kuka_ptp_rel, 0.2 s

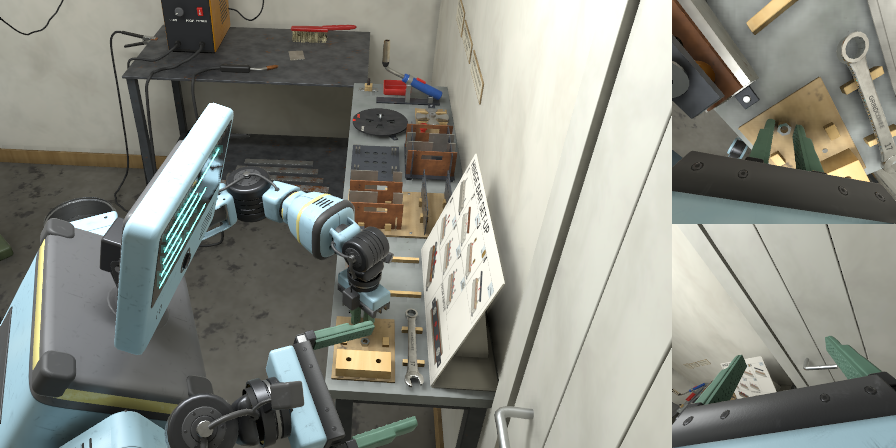R joints 62 102 33 135 78 -64 -109, 413 -341 1260, 99 8 -7, 5 -96 -29, 110. L joints 130 24 -92 86 -85 90 83, 571 102 842, 0 0 -100, 37 -93 0, 27. Torso joints 282. Base. Camera 212 -747 1827, 26 75 -61, 95 -32 1

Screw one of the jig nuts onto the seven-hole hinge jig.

L: PTP_REL {A1 -0.08, A2 0.10, A3 -0.05, A4 0.13, A5 -0.07, A6 -0.09, A7 0.02}
